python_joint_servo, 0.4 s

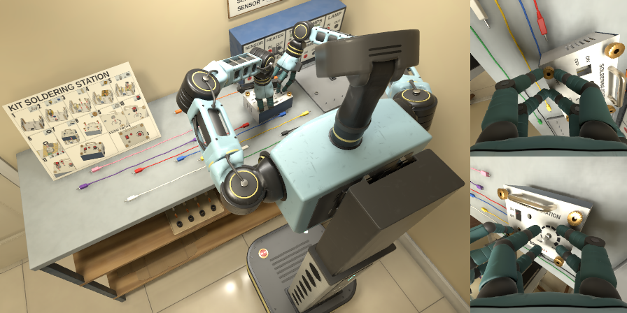R joints 73 39 -76 74 106 -81 104, 530 -140 93, -14 48 -87, 25 -83 -50, 22, tips 19 -19 131, 19 19 131, -19 19 131, -19 -19 131. L joints 103 3 -116 77 -67 65 48, 470 -48 88, -2 -8 -100, 95 -30 0, 12, tips 18 14 130, 19 -14 130, -19 -6 131, -19 6 131. Torso joints 668. Base. Camera -211 353 963, 51 -20 -84, -43 -90 -5
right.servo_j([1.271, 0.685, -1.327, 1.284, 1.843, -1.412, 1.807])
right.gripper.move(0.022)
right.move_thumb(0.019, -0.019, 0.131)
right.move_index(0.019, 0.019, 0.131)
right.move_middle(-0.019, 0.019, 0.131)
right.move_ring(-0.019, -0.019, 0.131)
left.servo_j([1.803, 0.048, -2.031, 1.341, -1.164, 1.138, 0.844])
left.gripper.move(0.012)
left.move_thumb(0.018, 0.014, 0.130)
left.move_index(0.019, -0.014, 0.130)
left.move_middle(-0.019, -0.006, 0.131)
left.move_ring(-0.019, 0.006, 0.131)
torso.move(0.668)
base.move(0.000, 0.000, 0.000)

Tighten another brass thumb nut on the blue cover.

right.servo_j([1.253, 0.670, -1.334, 1.254, 1.842, -1.406, 1.780])
right.gripper.move(0.044)
right.move_index(0.019, 0.042, 0.135)
right.move_middle(-0.019, 0.045, 0.134)
left.servo_j([1.730, 0.070, -1.939, 1.320, -1.230, 1.291, -0.254])
left.gripper.move(0.000)
left.move_thumb(0.019, 0.005, 0.128)
left.move_index(0.019, -0.004, 0.126)
left.move_middle(-0.019, 0.007, 0.125)
left.move_ring(-0.019, -0.007, 0.125)
torso.move(0.667)
